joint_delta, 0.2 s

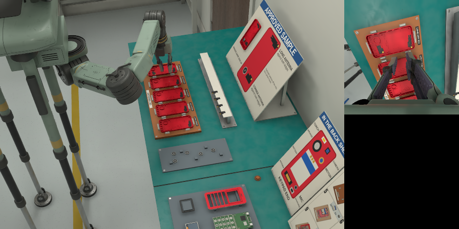R joints 63 107 -72 131 -71 87 -6, 588 52 64, 11 6 -99, 97 -23 10, 22. Torso joints 549. Base. Camera 423 -1399 1203, 9 71 -70, 98 -17 -5

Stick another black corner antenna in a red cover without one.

R533495498470499493535500 B500500500
